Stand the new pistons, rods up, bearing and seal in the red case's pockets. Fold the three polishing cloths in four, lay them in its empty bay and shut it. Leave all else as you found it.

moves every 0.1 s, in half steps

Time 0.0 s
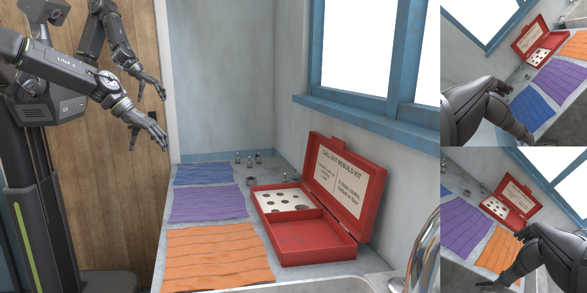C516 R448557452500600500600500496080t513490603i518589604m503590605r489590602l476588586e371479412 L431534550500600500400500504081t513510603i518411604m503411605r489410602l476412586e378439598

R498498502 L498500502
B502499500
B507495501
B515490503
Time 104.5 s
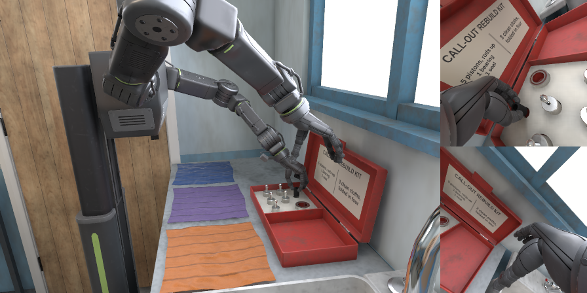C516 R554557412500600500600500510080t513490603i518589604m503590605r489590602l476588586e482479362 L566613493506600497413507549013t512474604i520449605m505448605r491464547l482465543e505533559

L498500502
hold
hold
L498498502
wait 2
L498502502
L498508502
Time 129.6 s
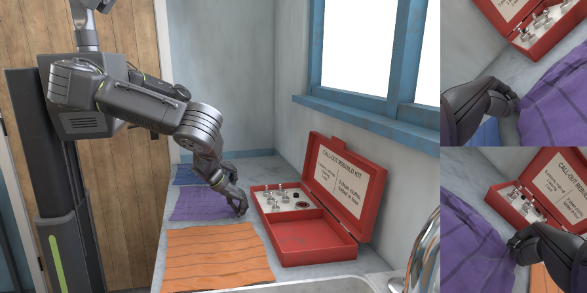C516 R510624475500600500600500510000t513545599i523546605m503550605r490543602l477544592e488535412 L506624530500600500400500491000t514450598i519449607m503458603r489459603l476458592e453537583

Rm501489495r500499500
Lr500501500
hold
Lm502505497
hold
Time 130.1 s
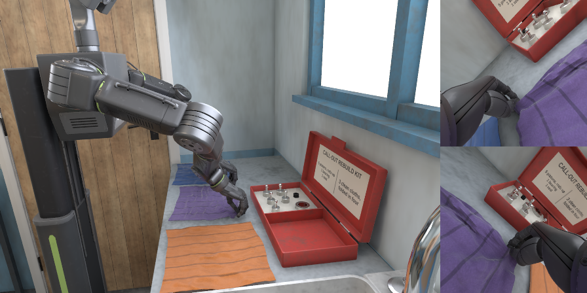C516 R510624475500600500600500510000t512545600i521546606m503550605r490542602l477544592e488535412 L506624530500600500400500491000t513450597i518449607m503458603r489460602l476458592e453537583

hold
Lm500506497
hold
hold
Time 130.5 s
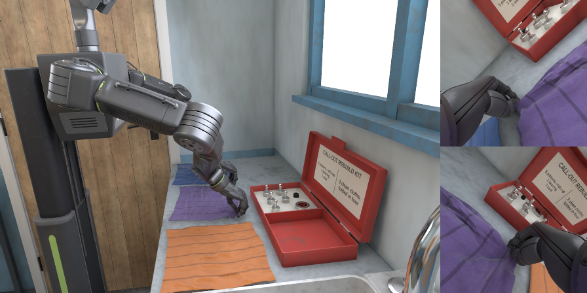C516 R510624475500600500600500510000t512545600i521546606m503550605r490542602l477544592e488535412 L506624530500600500400500491000t513450597i518449607m503458603r489460602l476458592e453537583

R498494496l500499500 L496496502t504487491
R496488496 L494490502
R494482496 L494486500
R492480496 L492482500l500501500
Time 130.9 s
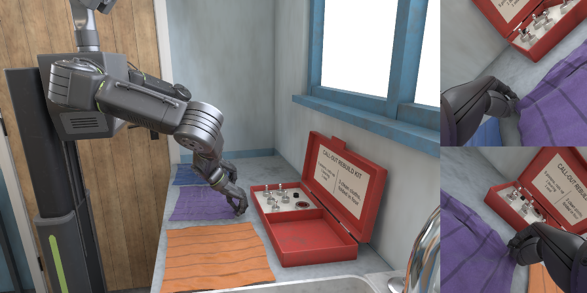C516 R510623475500600500600500510000t512545600i521547606m503550605r490542602l477543592e488535411 L506623530500600500400500491000t513450597i518449607m503459603r489460602l476458592e453537583

R492480494 L492480500e502484506
R492480496 L492478500
R494480496 L494480500
R494482496 L494482502
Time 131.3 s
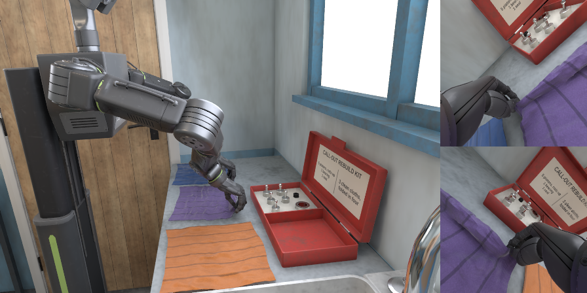C516 R509620475500600500600500510000t512545600i521547606m503550605r490542602l477543592e488533410 L505620530500600500400500491000t513450597i518449607m503459603r489460602l476459592e453534584

hold
R498492496 Li498524489
hold
hold
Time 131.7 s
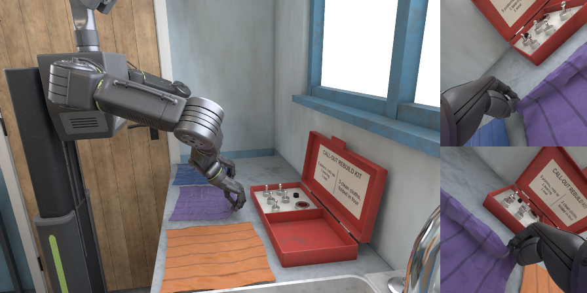C516 R508618475500600500600500510000t512545600i521547606m503550605r490542602l477543592e488532410 L504619530500600500400500491000t513450597i519449607m503459603r489460602l476459592e452534585

Lt503486491
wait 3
Li496524489m501506497r500501500
hold
hold
L498498500t503485490i496524489l501501500
hold
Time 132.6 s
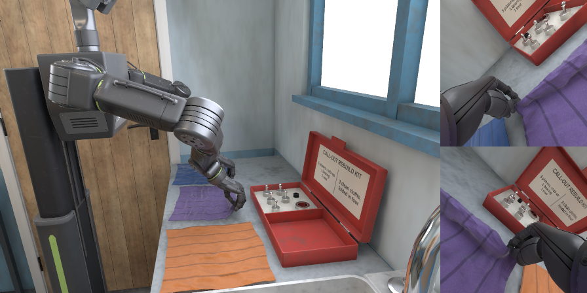C516 R509618475500600500600500510000t512545600i521547606m503550605r490542602l477543592e488532410 L504619530500600500400500491000t513449598i520450607m502459603r489461602l477459592e452534585

L498498500500498500500
Li497525489m502506497r500501500
hold
hold
hold
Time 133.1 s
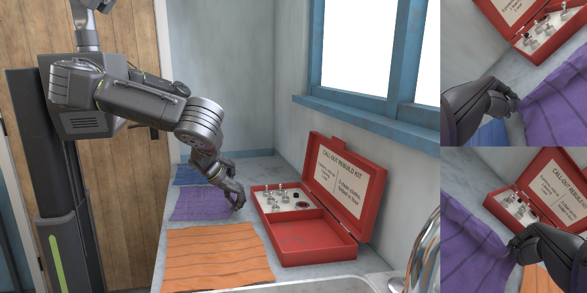C516 R509618475500600500600500510000t512545600i521547606m503550605r490542602l477543592e488532410 L504619529500600499400500491000t513450598i519449607m503459604r489462602l477460592e453534585

Lt504484489i497526488m501507496
hold
hold
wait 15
R492490496 L492490502
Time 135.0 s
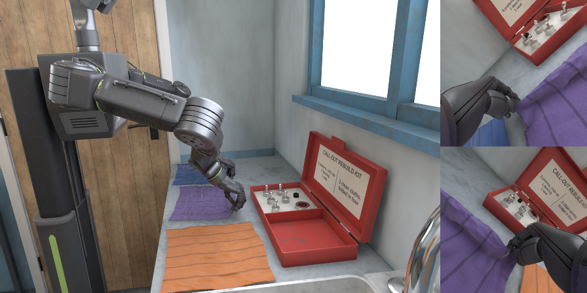C516 R509618475500600500600500510000t512545600i521547606m503550605r490542602l477543592e488532410 L504619529500600499400500491000t513450598i519450607m502459604r489462602l477460592e452534585

R484482497500500502500e504486500 L484482501502500502500
R474468495e506478496 L472470499500500504500
R466460496498500504500 L464460500
R458452494498500506500 L458450498500498506500
